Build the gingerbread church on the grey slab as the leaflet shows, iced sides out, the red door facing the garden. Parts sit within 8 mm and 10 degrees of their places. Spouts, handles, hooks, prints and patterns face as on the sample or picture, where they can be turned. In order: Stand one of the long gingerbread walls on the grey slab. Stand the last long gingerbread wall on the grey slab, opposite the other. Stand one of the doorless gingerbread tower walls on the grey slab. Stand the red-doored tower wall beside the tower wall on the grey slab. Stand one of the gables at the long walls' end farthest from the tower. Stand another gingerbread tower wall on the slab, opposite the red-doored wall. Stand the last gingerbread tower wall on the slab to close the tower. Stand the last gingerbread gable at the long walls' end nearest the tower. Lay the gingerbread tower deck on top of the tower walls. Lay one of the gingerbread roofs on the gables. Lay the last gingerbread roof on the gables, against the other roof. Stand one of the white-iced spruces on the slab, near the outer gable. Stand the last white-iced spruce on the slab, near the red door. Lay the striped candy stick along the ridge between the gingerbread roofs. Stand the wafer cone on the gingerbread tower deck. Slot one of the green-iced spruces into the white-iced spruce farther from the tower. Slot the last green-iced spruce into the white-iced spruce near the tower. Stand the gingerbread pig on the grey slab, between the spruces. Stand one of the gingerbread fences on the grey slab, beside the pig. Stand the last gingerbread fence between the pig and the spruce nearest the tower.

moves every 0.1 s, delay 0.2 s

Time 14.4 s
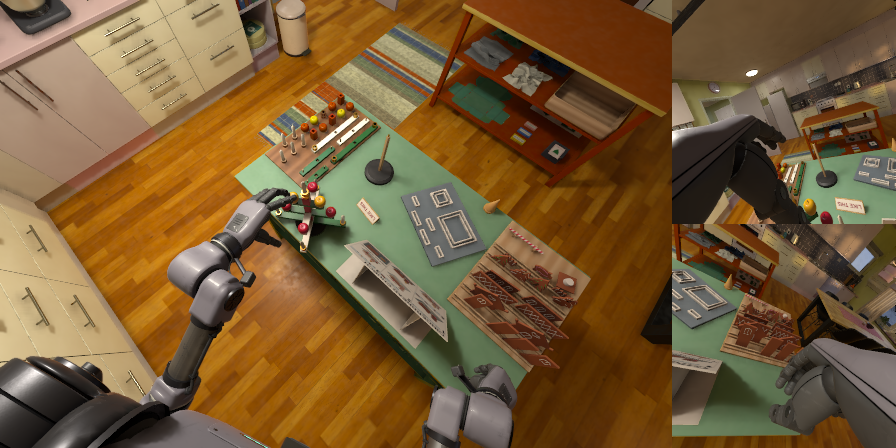C568 R589697230492600498591508540022t515529625i522565625m505565625r489540566l473537560e525642150 L468652311544582536477549416096t515512623i526395624m505394625r484394622l460398603e416645202 E523568

B505435582
B506435583
B506437580
B505439578
B504440575
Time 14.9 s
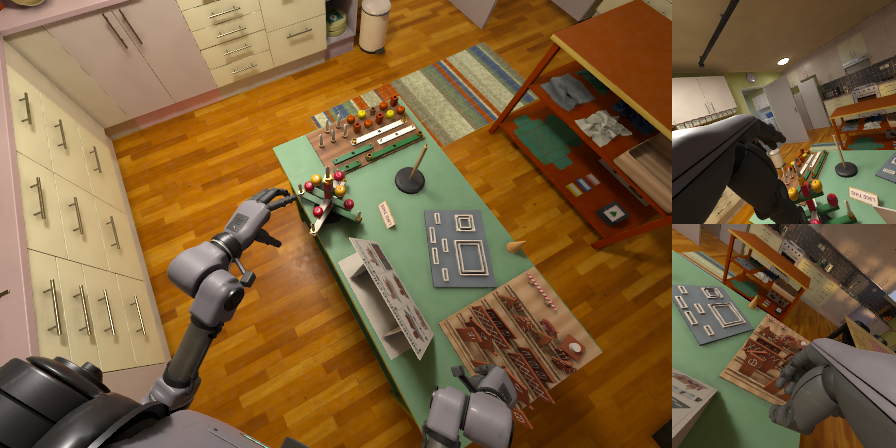C568 R587697229492600498592508539022t515529625i522565625m505565625r489540566l473537560e522643150 L467652312544582536476549416096t515512623i526395624m505394625r484394622l460398603e414645203 E523568

B504443572
B504446569
B504448567
B504449565
B503451562
